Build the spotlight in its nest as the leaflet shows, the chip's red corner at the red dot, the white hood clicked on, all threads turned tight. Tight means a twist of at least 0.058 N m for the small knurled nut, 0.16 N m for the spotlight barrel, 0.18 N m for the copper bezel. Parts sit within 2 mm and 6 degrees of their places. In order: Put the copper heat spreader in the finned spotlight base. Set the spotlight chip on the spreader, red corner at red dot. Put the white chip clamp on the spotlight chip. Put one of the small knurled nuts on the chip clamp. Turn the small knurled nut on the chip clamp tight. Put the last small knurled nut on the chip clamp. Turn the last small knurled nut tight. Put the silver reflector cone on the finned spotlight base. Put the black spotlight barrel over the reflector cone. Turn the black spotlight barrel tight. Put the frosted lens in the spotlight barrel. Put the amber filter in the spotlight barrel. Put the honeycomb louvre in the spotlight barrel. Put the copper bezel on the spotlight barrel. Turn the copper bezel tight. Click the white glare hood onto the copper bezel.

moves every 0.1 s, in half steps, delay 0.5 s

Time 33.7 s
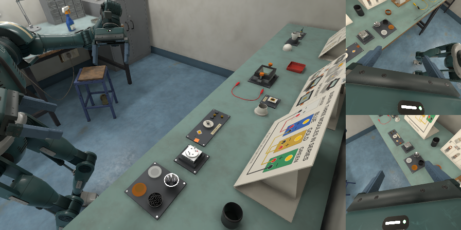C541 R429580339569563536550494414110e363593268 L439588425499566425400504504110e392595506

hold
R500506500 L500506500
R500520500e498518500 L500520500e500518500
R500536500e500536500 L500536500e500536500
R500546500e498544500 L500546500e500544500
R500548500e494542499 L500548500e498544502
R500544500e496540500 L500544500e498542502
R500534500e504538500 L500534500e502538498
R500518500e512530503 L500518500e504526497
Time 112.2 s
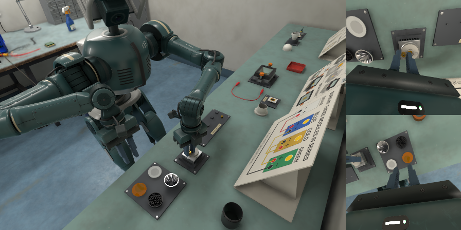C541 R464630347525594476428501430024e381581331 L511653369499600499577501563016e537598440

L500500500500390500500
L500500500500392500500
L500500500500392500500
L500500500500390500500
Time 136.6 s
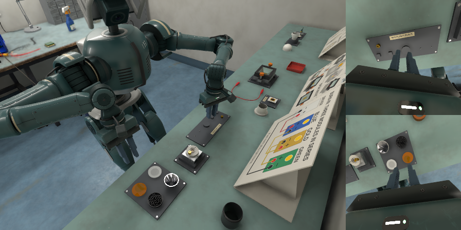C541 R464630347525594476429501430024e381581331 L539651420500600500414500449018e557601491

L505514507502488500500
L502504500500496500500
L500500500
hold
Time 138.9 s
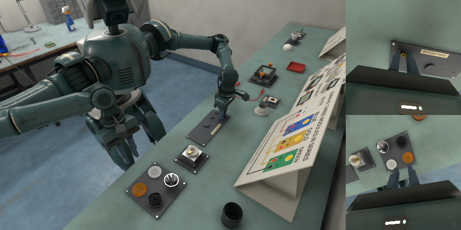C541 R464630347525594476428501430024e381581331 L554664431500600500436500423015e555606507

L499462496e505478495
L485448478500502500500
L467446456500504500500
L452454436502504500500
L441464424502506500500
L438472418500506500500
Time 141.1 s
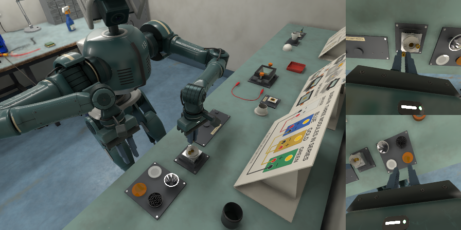C541 R464630347525594476428501430024e381581331 L514648379500600500425501434010e543600448

L509504489
L517508480500500502500
L512510483
L507510491
hold
L500502500
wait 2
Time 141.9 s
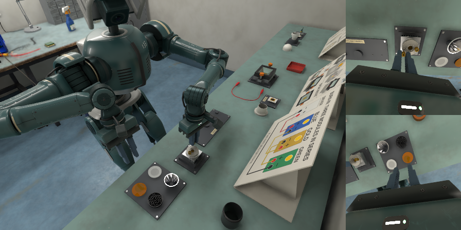C541 R464630347525594476428501430024e381581331 L516649377500600500425500434010e543600447

hold
L500502500
L500504500
hold
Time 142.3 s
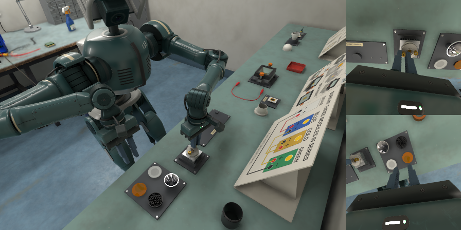C541 R464630347525594476428501430024e381581331 L516650376500600500425500434010e542601447

L500504500
hold
L500504500
L500504500
L500504500
L500504500
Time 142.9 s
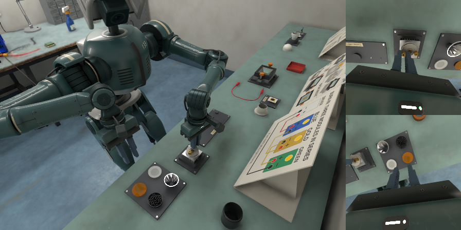C541 R464630347525594476428501430024e381581331 L516650376500600500425500434010e542601447

L500504500
L500506500
L500500500
hold
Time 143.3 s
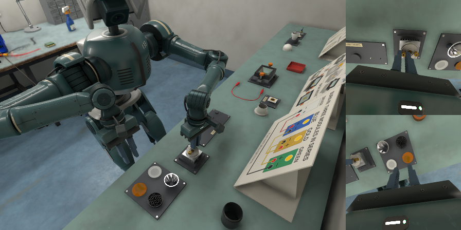C541 R464630347525594476428501430024e381581331 L516651376500600500425500434010e542601447

hold
hold
hold
hold
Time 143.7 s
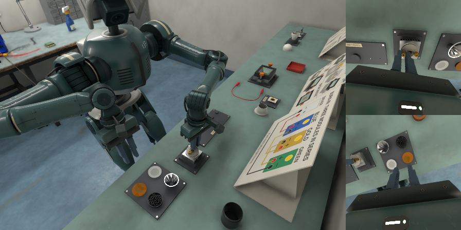C541 R464630347525594476428501430024e381581331 L516652376500600500425500434010e542601447

L500500500498546500500
L500502500498590500500
L500502500500604500500
L500500500500606500500
L500500500500606500500
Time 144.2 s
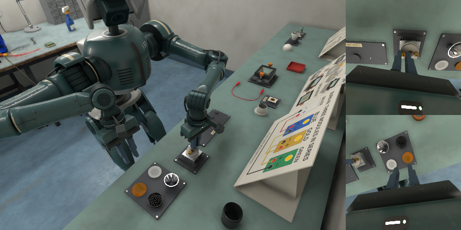C541 R464630347525594476428501430024e381581331 L516652376500600500425500434010e542601447

L502500500500606500500
L502500500500606500500
L502500500498606500500
L502500500498606500500
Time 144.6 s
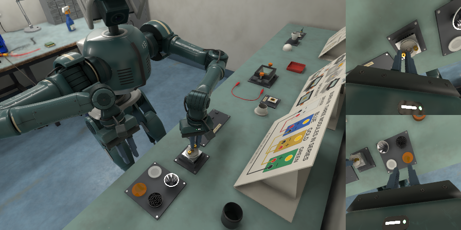C541 R464630347525594476428501430024e381581331 L516652376500600500400500491010e542600447

L500500500500606500500
L500500500500606498500
L500500500500606498500
L502500500500608500500
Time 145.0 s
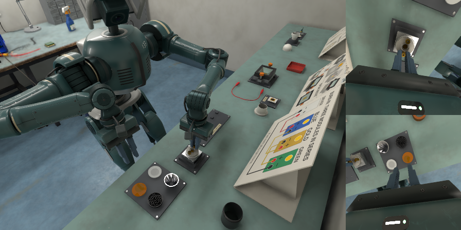C541 R464630347525594476428501430024e381581331 L516652376500600500424500565010e542599447

L502500500500608500500
L500500500500606500500
L500500500500606500500
L500500500498606500500
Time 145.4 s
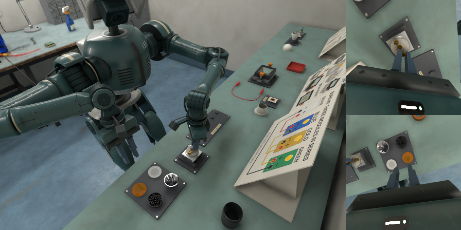C541 R464630347525594476428501430024e381581331 L516652376500600499495501600010e543598447

L500500500498598500500
L500500500500562500500
hold
hold
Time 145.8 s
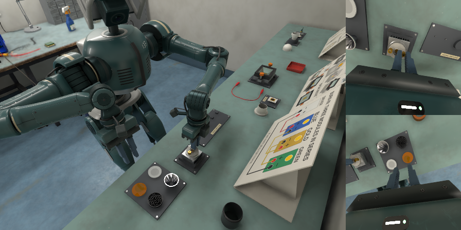C541 R464630347525594476428501430024e381581331 L516652376500600499569501573010e543597447

hold
L500500500500454500510
L500500500500408500506
L500500500500392500500
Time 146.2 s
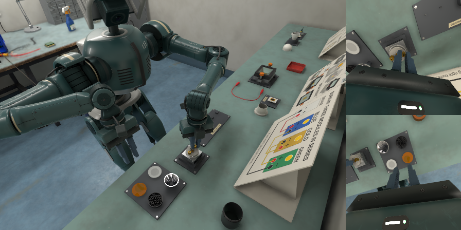C541 R464630347525594476428501430024e381581331 L516652376500600499597501524010e543597447

L500500500500392500500
L500500500500392500500
L500500500500392500500
L500500500500390500500
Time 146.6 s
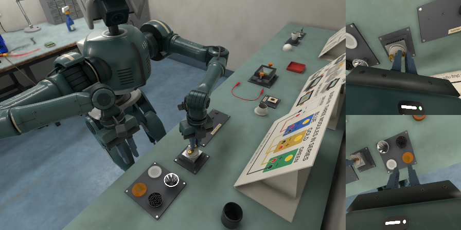C541 R464630347525594476428501430024e381581331 L516652376500600499589501546015e543597447

L500500500500390500500
L500500500500392502500
L500500500500392502500
L502500500500390500500e498510498
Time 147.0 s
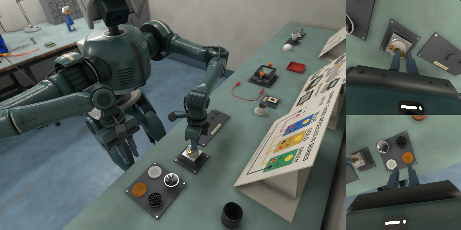C541 R464630347525594476428501430024e381581331 L517652376500600499527501596016e543597447

L500500500500390500500
L498502500500390500500
L500502500502390500500
L500500500502392500500
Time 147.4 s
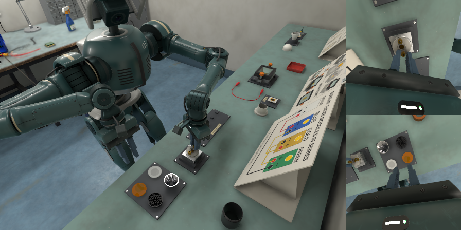C541 R464630347525594476428501430024e381581331 L516652376500600499447500585016e543598447

L500500500500392500500
L500500500500390500500
L500500500500390500500
L500500500500392500500
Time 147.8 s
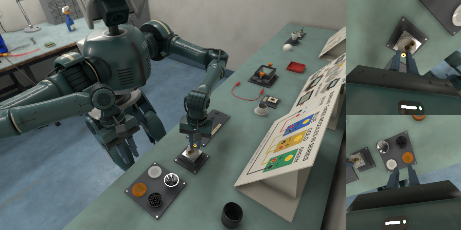C541 R464630347525594476428501430024e381581331 L516652376500600500402500517016e542600447

L500500500500392500500
L500500500500390500500
L500500500500390500500
L500500500500392500500
